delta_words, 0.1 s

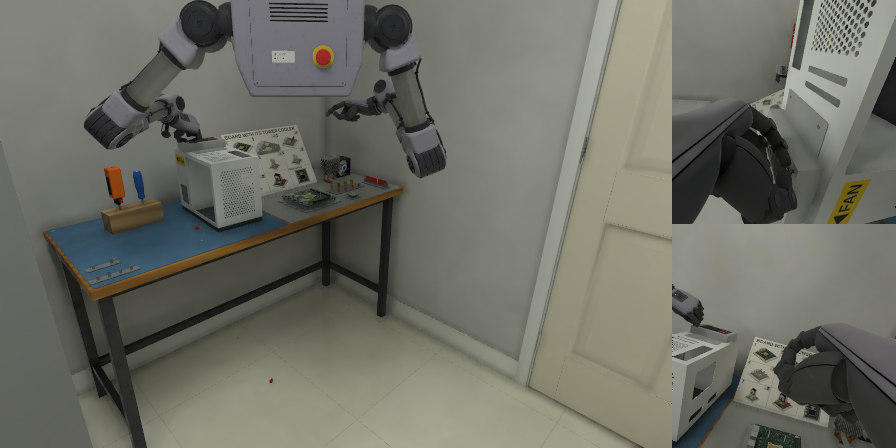R 13 243 1504, -61 79 7, -53 -47 71, 0, tips 33 78 95, 26 110 121, 5 40 64, -11 38 58, -27 36 55. L -548 315 1546, -31 73 60, -86 6 -51, 0, tips 15 -36 108, 21 -53 109, 5 -44 71, -11 -40 63, -27 -38 56. Base. Camera 1353, 0 38 92, 100 -1 0

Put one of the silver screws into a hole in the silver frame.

Rt500500500i500500500m500500500r500500500l500499501 L down 2t500499500i500501499m500500500r500500500l500500500 B500500500
